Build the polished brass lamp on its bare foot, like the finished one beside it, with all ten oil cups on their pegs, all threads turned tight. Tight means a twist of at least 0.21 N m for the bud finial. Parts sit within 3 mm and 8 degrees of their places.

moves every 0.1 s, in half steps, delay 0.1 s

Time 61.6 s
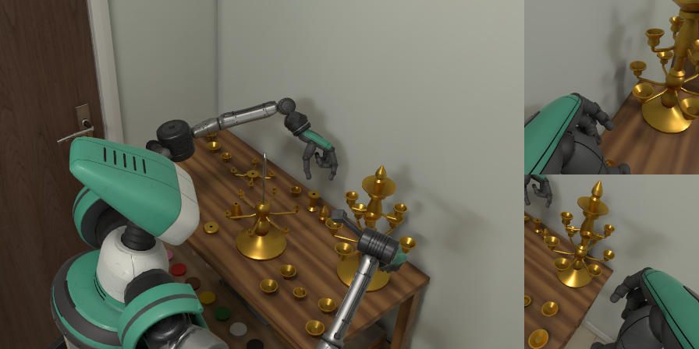C537 R567756506481597517565500576038t515511625i515583625m506544574r490540566l479539560e520759425 L550786629499586450400500501030t515484624i515421625m506457575r490460566l478461560e447761633

hold
hold
hold
L495516508500494500500
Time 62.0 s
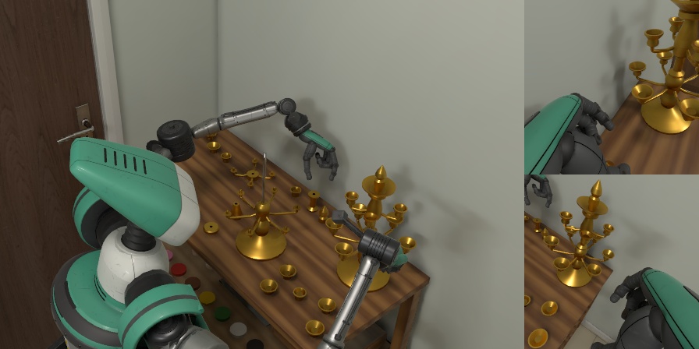C537 R567756506481597517565500576038t515511625i515583625m506544574r490540566l479539560e520759425 L551786628499587450400500502030t515484624i515421625m506457575r490460566l478461560e447761633

L491534515500486500500
L484554525500476500500
L481564533500470500500
L483572541500466500500
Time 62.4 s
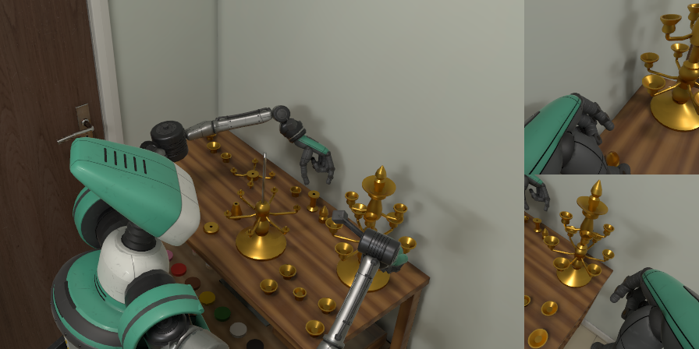C537 R567756506481597517565500576038t515511625i515583625m506544574r490540566l479539560e520759425 L549794632505587450401500489030t515484624i515421625m506457575r490460566l478461560e442764635

L490572545500466500500
L500568550500468500500e477514506
L508560553500472500500e494510502
L508544545500478500500
